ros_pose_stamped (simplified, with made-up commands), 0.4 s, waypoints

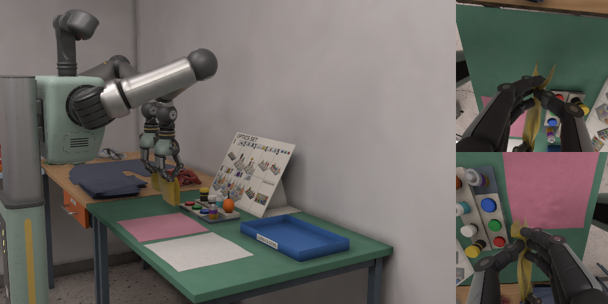R 382 -62 153, 0 1 -100, -100 0 0, 0, tips 0 -20 142, 23 -9 142, 0 -3 145, -23 -8 142. L 397 119 153, 0 0 -100, 100 0 0, 0, tips 0 12 142, 23 10 142, 0 -5 148, -23 1 143. Base. Camera -376 -1784 566, 50 85 -17, 86 -51 0
right_pose: {position: {x: 0.3821, y: -0.0624, z: 0.1525}, orientation: {x: -0.706, y: 0.709, z: 0.002, w: 0.004}}
right_gripper: {position: 0.0000}
right_thumb: {thumb_x: 0.0000, thumb_y: -0.0204, thumb_z: 0.1423}
right_index: {index_x: 0.0230, index_y: -0.0093, index_z: 0.1423}
right_middle: {middle_x: 0.0000, middle_y: -0.0027, middle_z: 0.1448}
right_ring: {ring_x: -0.0230, ring_y: -0.0083, ring_z: 0.1421}
left_pose: {position: {x: 0.3972, y: 0.1190, z: 0.1526}, orientation: {x: 0.708, y: 0.706, z: 0.001, w: 0.002}}
left_gripper: {position: 0.0000}
left_thumb: {thumb_x: 0.0000, thumb_y: 0.0124, thumb_z: 0.1423}
left_index: {index_x: 0.0230, index_y: 0.0095, index_z: 0.1417}
left_middle: {middle_x: 0.0000, middle_y: -0.0052, middle_z: 0.1480}
left_ring: {ring_x: -0.0230, ring_y: 0.0006, ring_z: 0.1432}
base: {forward: 0.0000, left: 0.0000, turn_left: 0.000}

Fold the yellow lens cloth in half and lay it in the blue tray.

right_pose: {position: {x: 0.3820, y: -0.0623, z: 0.1524}, orientation: {x: -0.705, y: 0.709, z: 0.002, w: 0.004}}
right_thumb: {thumb_x: 0.0000, thumb_y: -0.0091, thumb_z: 0.1376}
right_index: {index_x: 0.0230, index_y: -0.0098, index_z: 0.1411}
right_middle: {middle_x: 0.0000, middle_y: -0.0112, middle_z: 0.1407}
right_ring: {ring_x: -0.0230, ring_y: -0.0107, ring_z: 0.1404}
left_pose: {position: {x: 0.3971, y: 0.1196, z: 0.1525}, orientation: {x: 0.708, y: 0.706, z: 0.000, w: 0.002}}
left_gripper: {position: 0.0003}
left_thumb: {thumb_x: 0.0000, thumb_y: -0.0013, thumb_z: 0.1355}
left_index: {index_x: 0.0230, index_y: 0.0095, index_z: 0.1416}
left_middle: {middle_x: 0.0000, middle_y: 0.0107, middle_z: 0.1410}
left_ring: {ring_x: -0.0230, ring_y: 0.0039, ring_z: 0.1415}
base: {forward: -0.0003, left: 0.0001, turn_left: -0.005}
